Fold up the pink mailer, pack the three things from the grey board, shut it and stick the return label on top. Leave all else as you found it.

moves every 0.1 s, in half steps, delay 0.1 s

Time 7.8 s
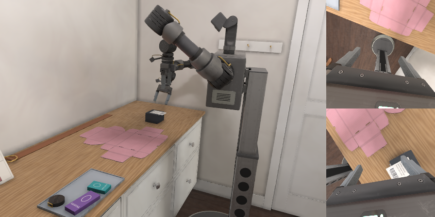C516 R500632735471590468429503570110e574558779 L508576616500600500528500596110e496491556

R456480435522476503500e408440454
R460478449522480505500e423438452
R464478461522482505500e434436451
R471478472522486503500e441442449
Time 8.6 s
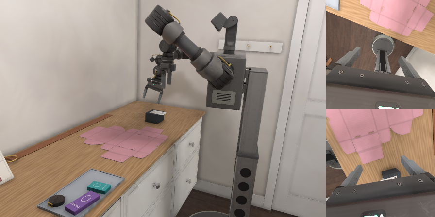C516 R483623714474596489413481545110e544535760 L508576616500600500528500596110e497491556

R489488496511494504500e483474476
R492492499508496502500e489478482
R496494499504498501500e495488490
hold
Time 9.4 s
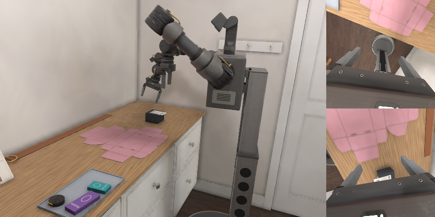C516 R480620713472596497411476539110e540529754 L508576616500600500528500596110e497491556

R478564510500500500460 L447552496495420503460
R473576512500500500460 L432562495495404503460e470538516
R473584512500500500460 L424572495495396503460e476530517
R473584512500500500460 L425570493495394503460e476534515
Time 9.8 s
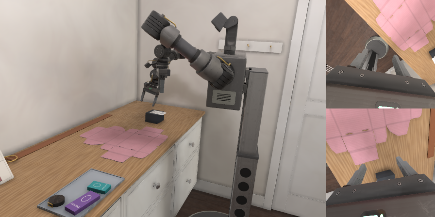C516 R476632715473596497411476539079e537537753 L499585615499600497478503597063e491497559

R475584513500500500460 L427570491494394500460e470550514
R475582513502500501460 L427568491494394498466
R475578511501500503464 L425570493494394498500
R476574509 L423570492496394499500
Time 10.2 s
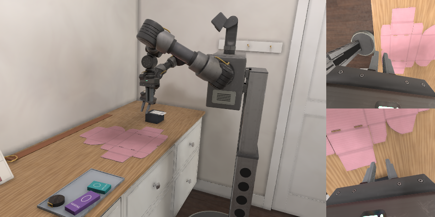C516 R471649718473596497411476539021e532549750 L484600614504600493417507556005e486507562

R480560508 L425570493497394497500
R486542506e489526482 L427568493497394495500
R494520504e491514489 L427570491499394496500
R497506501e496502494 L427570491499394496500
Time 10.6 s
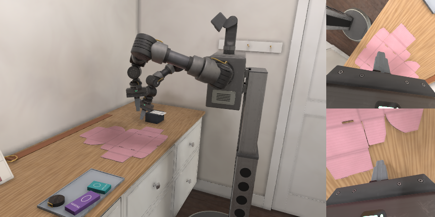C516 R467661719472596497411476539000e530559746 L470612613511599495401511493000e479522562

L425570491502394494500
L425568493504394495500
L425568493503394497500
L424570495503394497500
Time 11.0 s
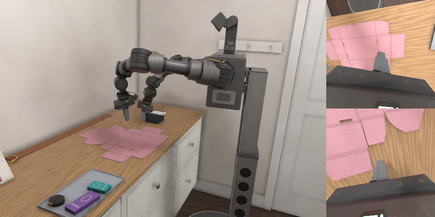C516 R466663720472596497411475539000e529559745 L453628611516598507440515421000e476538559

L426568495505394497500
L427568493507394498500
L425568493508394501500
L425570493508394502500
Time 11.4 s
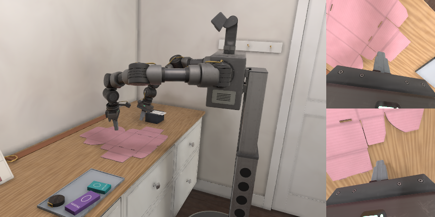C516 R466663720472596497411475539000e530559745 L438643609509598519511518402000e475553558

L422570494508392502500
L426566495508396502500
L438554497505416504500
L454540498505438504500
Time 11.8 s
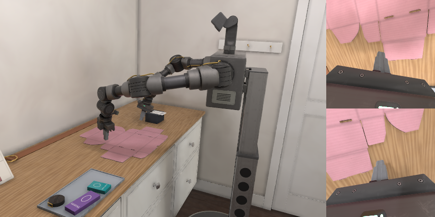C516 R466663719472596497411475539000e530559745 L423657608492597524574522436000e477568560

L475520500503466503500
L489504501501486503500
L499498502
hold
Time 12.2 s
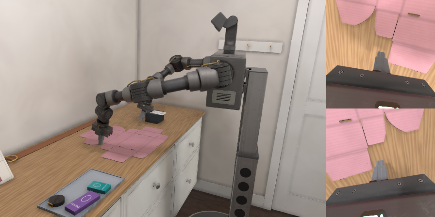C516 R466663720472596497411475539000e530559745 L417663607484596522589524461000e478573564

hold
R503526499 L500524500
R504550495 L503548497
R506560494499502497500 L506560496
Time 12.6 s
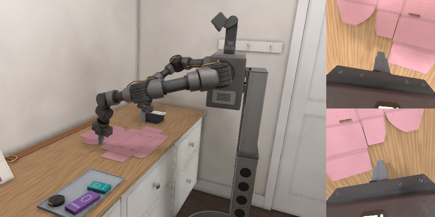C516 R466664719472596497411475539000e529560745 L417664607484596523589524461000e478574564

R503552497 L502554494499502502500
R503540497500500500500 L503542497
R508528496 L508528496
R517514493500498500500e511520510 L522514490500498500500
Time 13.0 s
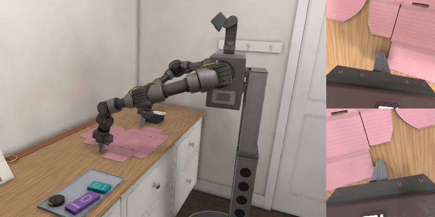C516 R467674719473596497411477540000e529568742 L418674607484596522589524460000e480581568

R526506490500496500500e517514520 L539506483500496500500e501498425
R530502486500494500500 L555502473500492500500
R530502484500490500500 L564502470500490500500
R528502486500488500500 L569500469501490498500
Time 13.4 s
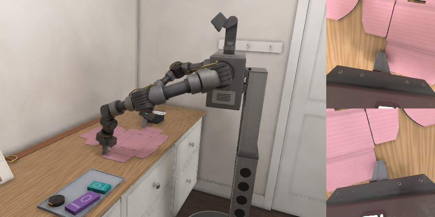C516 R471677717472596496410476537000e531570745 L424677604482596522589525463000e481581556

R525502487499488497500 L568502471501490498500
R523502488499490497500 L565502475500490500500
R520502490499492497500 L558502477500490500500
R518502491500494500500 L545502483
